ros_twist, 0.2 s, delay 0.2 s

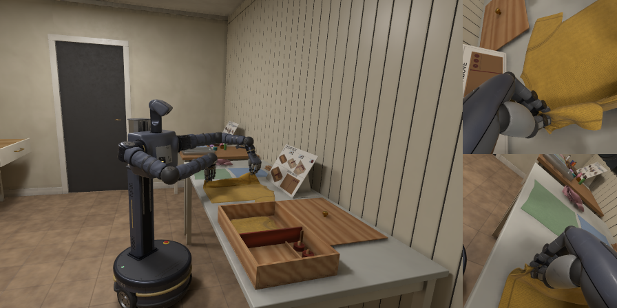R 318 185 60, -11 13 -99, -66 73 17, 0, tips 14 41 125, 21 52 126, 2 50 127, -13 47 122, -28 49 109. L 512 437 90, -10 5 -99, -89 44 11, 0, tips 17 -38 125, 22 -52 126, 5 -47 126, -13 -47 122, -28 -49 109. Base. Camera 1388 -1176 605, -53 82 -21, 83 55 4

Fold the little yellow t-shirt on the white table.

right_twist: {linear: {x: 0.000, y: 0.000, z: 0.000}, angular: {x: 0.00, y: 0.00, z: 0.00}}
right_gripper: {position: 0.000}
right_thumb: {thumb_x: 0.000, thumb_y: 0.000, thumb_z: 0.000}
right_index: {index_x: 0.000, index_y: 0.000, index_z: 0.000}
right_middle: {middle_x: 0.000, middle_y: 0.000, middle_z: 0.000}
right_ring: {ring_x: 0.000, ring_y: 0.000, ring_z: 0.000}
right_little: {little_x: 0.000, little_y: 0.000, little_z: 0.000}
left_twist: {linear: {x: 0.010, y: -0.008, z: 0.012}, angular: {x: 0.00, y: 0.02, z: -0.06}}
left_gripper: {position: 0.000}
left_thumb: {thumb_x: 0.000, thumb_y: 0.000, thumb_z: 0.000}
left_index: {index_x: 0.000, index_y: 0.000, index_z: 0.000}
left_middle: {middle_x: 0.000, middle_y: 0.000, middle_z: 0.000}
left_ring: {ring_x: 0.000, ring_y: 0.000, ring_z: 0.000}
left_little: {little_x: 0.000, little_y: 0.000, little_z: 0.000}
cmd_vel: {linear: {x: 0.000, y: 0.000}, angular: {z: 0.00}}
